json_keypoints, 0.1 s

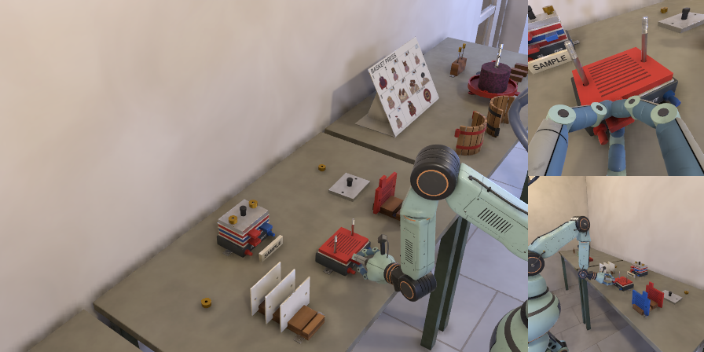R 514 18 54, 87 -33 -36, -48 -64 -59, 6, tips 0 -9 144, 6 -2 140, -14 10 148. Base. Camera -99 1203 1269, 52 -64 -57, -78 -62 -2
{"arm": {"points": [409.3, 56.9, 97.5, 520.4, 26.1, 61.7, 507.9, 9.5, 46.5], "thumb": [0.0, -9.1, 143.6], "index": [6.2, -2.2, 139.7], "middle": [-14.0, 9.5, 148.4]}, "base": [0.0, 0.0, 0.000]}

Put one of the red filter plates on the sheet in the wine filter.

{"arm": {"points": [409.5, 57.1, 98.2, 520.6, 26.7, 61.8, 507.2, 9.2, 45.8], "thumb": [0.0, -11.2, 143.6], "index": [7.8, -0.6, 139.7], "middle": [-16.1, 11.0, 148.5]}, "base": [0.1, 0.0, 0.000]}
